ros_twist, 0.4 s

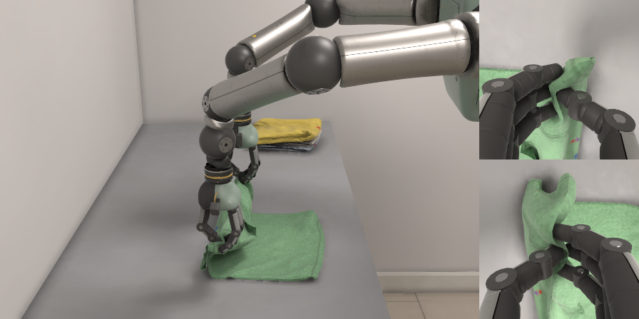R 609 -196 127, -1 0 -100, -100 -7 1, 0, tips 0 -4 143, 23 2 144, 0 13 148, -23 2 144. L 616 150 105, 1 -1 -100, 100 -4 1, 1, tips 0 6 143, 23 -6 145, 0 -12 147, -23 -6 144. Base. Camera 398 1457 763, 12 -93 -33, -99 -12 -3

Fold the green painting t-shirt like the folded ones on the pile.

right_twist: {linear: {x: 0.014, y: -0.003, z: 0.023}, angular: {x: 0.01, y: -0.02, z: -0.16}}
right_gripper: {position: 0.000}
right_thumb: {thumb_x: 0.000, thumb_y: 0.000, thumb_z: 0.000}
right_index: {index_x: 0.000, index_y: -0.004, index_z: -0.001}
right_middle: {middle_x: 0.000, middle_y: 0.000, middle_z: 0.000}
right_ring: {ring_x: 0.000, ring_y: 0.000, ring_z: 0.000}
left_twist: {linear: {x: -0.006, y: 0.001, z: 0.040}, angular: {x: 0.00, y: 0.01, z: 0.12}}
left_gripper: {position: 0.000}
left_thumb: {thumb_x: 0.000, thumb_y: 0.000, thumb_z: 0.000}
left_index: {index_x: 0.000, index_y: 0.003, index_z: -0.002}
left_middle: {middle_x: 0.000, middle_y: 0.000, middle_z: 0.000}
left_ring: {ring_x: 0.000, ring_y: 0.000, ring_z: 0.000}
cmd_vel: {linear: {x: 0.000, y: 0.000}, angular: {z: 0.000}}
